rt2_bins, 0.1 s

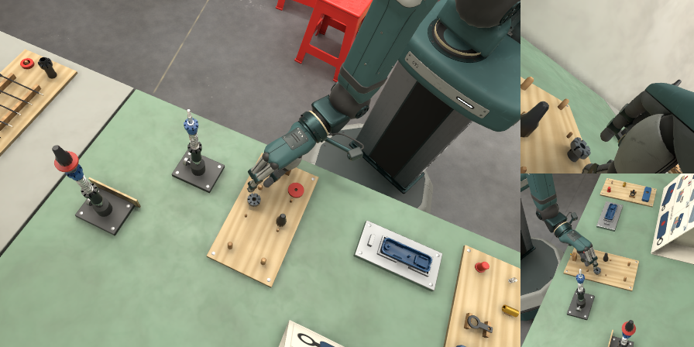R 580 -49 49, 52 -7 -85, 84 -10 53, 19, tips 15 24 124, 15 71 126, 7 44 74. Camera 831 161 718, -35 -30 -89, -75 66 7

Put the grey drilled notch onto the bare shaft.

0 130 129 128 119 136 134 206 128 128 128 128 128 128 128 128 128
